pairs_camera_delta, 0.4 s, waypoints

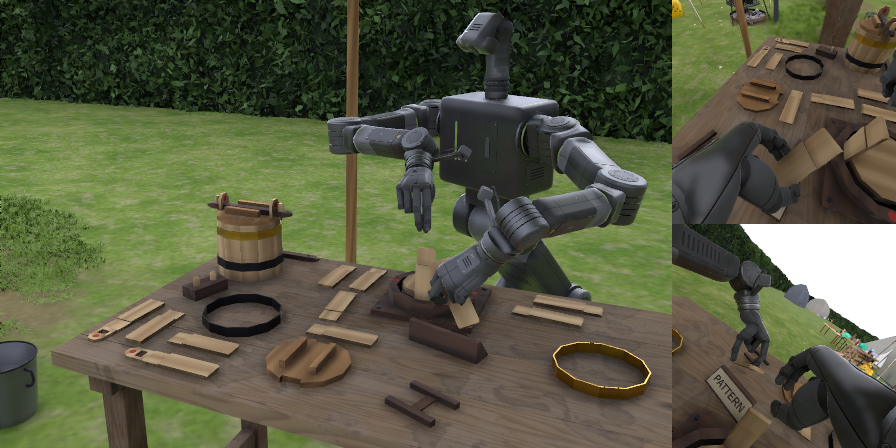R 191 3 1361, 3 99 -11, -27 -9 -96, 20, tips 15 29 124, 23 64 125, 6 64 125, -10 40 64, -22 39 59. L 234 134 1246, 9 60 79, 95 -28 10, 39, tips 15 -19 124, 24 -73 126, 7 -74 125, -10 -43 56, -22 -41 51. Base. Camera 638, 0 -95 -31

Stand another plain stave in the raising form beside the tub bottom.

R: position x=-7 y=+3 z=-14 rotation rx=-12.5 ry=-8.9 rz=+1.1 grip=+1 thumb thumb_x=+0 thumb_y=+1 thumb_z=+0 index index_x=+0 index_y=+0 index_z=+0 middle middle_x=+0 middle_y=+0 middle_z=+0 ring ring_x=+0 ring_y=+0 ring_z=+2 little little_x=+1 little_y=+1 little_z=-1 | L: position x=-35 y=-32 z=+61 rotation rx=+15.4 ry=+2.8 rz=+3.6 grip=-15 thumb thumb_x=+1 thumb_y=-8 thumb_z=-1 index index_x=-1 index_y=+3 index_z=-1 middle middle_x=-1 middle_y=+4 middle_z=-1 ring ring_x=+0 ring_y=+0 ring_z=+0 little little_x=+0 little_y=+0 little_z=+0 | base forward=+0 left=+0 turn_left=+0.0
